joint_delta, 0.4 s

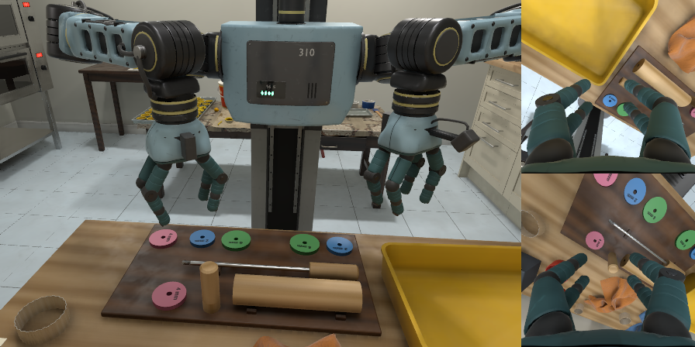R joints 107 39 -100 94 103 -89 -70, 499 -154 182, 1 0 -100, -56 83 0, 56, tips 19 -36 132, 19 37 131, -19 37 131, -19 -37 131. L joints 113 46 -105 107 -77 89 3, 456 178 187, 3 5 -100, 56 -83 -3, 44, tips 19 29 131, 19 -31 132, -19 -31 132, -19 31 132. Torso joints 629. Base. Camera 943 -13 457, -89 -6 -44, -7 100 1

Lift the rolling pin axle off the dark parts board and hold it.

R468619483645451533334497t500501500i500498500m500498500r500502500 L482426465491482455746490t500497499i500505499m500505499r500495499 T501 B500500500
